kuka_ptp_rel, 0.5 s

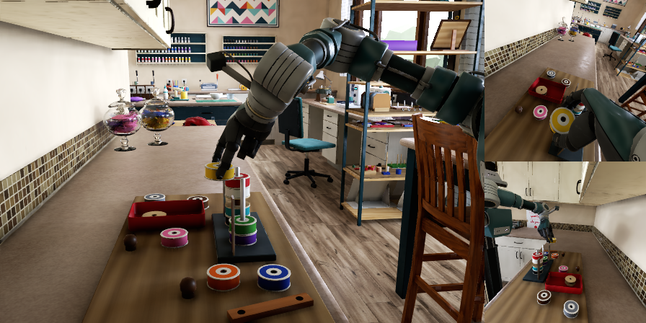R joints 115 11 -105 96 -102 103 -21, 571 21 187, 40 12 -91, 29 -96 0, 49, tips 15 15 125, 24 78 125, 6 79 125, -10 42 56, -22 41 51. Torso joints 685. Base. Camera 373 745 366, 21 -95 -22, -98 -21 0

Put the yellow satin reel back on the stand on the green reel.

PTP_REL {A1 7.16, A2 4.80, A3 -6.89, A4 9.89, A5 4.93, A6 -5.30, A7 4.29}
GRIP(34.3)
SET_thumb({thumb_x -1.0, thumb_y -0.8, thumb_z -0.7})
